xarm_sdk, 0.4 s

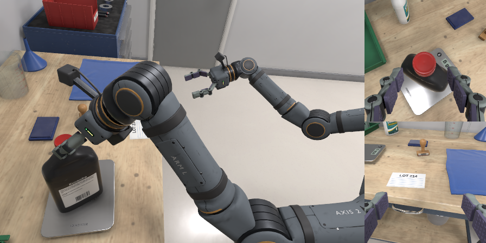R 732 36 1031, 55 76 -34, 81 -59 0, 100. L 658 527 1163, 61 21 -77, 32 -95 -1, 64. Camera 322 671 1537, 40 -62 -67, -76 -64 14
right.set_servo_cartesian([732.2, 36.0, 1031.4, -179.3, -70.4, 53.4])
right.set_gripper_position(803)
left.set_servo_cartesian([658.3, 527.5, 1162.7, -179.4, -40.0, 18.1])
left.set_gripper_position(513)

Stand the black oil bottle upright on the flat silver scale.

right.set_servo_cartesian([732.0, 35.8, 1031.4, -179.3, -70.4, 53.3])
left.set_servo_cartesian([625.4, 516.1, 1203.8, -179.5, -39.7, 18.0])
